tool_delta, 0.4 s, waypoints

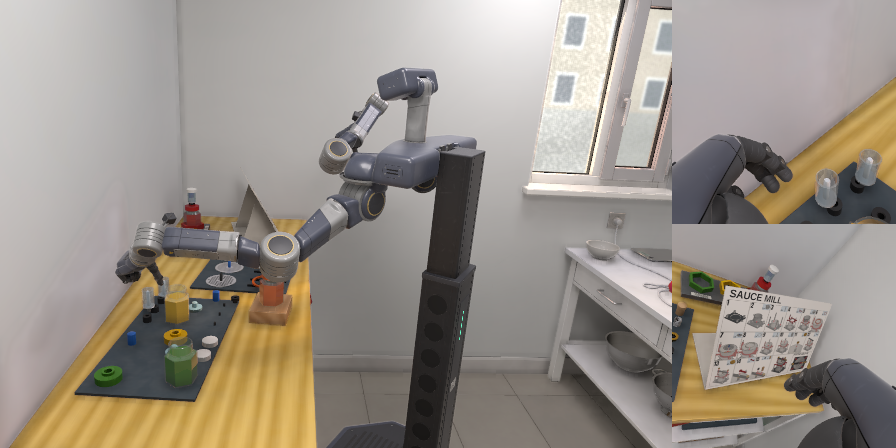R 50 337 1906, 0 100 0, -86 0 52, 96, tips 15 -12 123, 21 106 124, 4 106 125, -13 107 122, -28 104 102. L -475 578 1269, 16 86 49, 93 4 -36, 62, tips 15 -8 125, 24 -86 126, 6 -84 125, -10 -40 66, -21 -39 60. Base. Camera 739, 2 30 95, 100 -6 0

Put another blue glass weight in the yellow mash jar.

R499500500500500500500 L563520543488481537470t500483500i500516500m500514500r500500500l500500500 B500500500
